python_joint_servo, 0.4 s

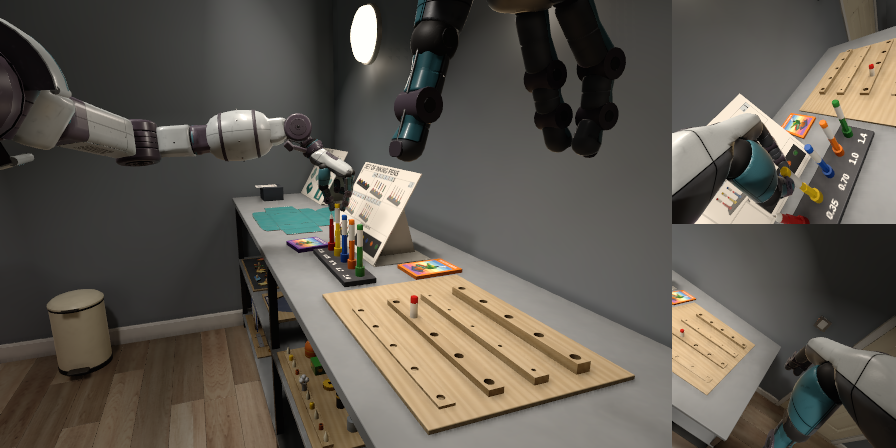R joints 42 108 -4 130 88 -60 43, 546 -408 406, 0 0 -100, 100 0 0, 119, tips 21 -14 152, 30 130 154, 6 130 155. L joints 81 67 -52 85 90 -58 -24, 786 500 174, 4 2 -100, -84 55 -2, 2, tips 22 -41 153, 24 -72 155, 9 -56 80. Torso joints 464. Base. Camera 323 -657 415, 36 90 -23, 93 -37 -2
right.servo_j([0.733, 1.890, -0.064, 2.273, 1.536, -1.056, 0.759])
right.gripper.move(0.119)
right.move_thumb(0.021, -0.014, 0.152)
right.move_index(0.030, 0.130, 0.154)
right.move_middle(0.006, 0.130, 0.155)
left.servo_j([1.411, 1.168, -0.911, 1.476, 1.564, -1.017, -0.426])
left.gripper.move(0.002)
left.move_thumb(0.022, -0.041, 0.153)
left.move_index(0.024, -0.072, 0.155)
left.move_middle(0.009, -0.056, 0.080)
torso.move(0.464)
base.move(0.000, 0.000, 0.000)

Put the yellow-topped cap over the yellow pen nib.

left.servo_j([1.379, 1.162, -0.913, 1.468, 1.560, -0.984, -0.440])
left.gripper.move(0.000)
left.move_thumb(0.023, -0.047, 0.152)
left.move_index(0.024, -0.067, 0.154)
left.move_middle(0.009, -0.055, 0.079)
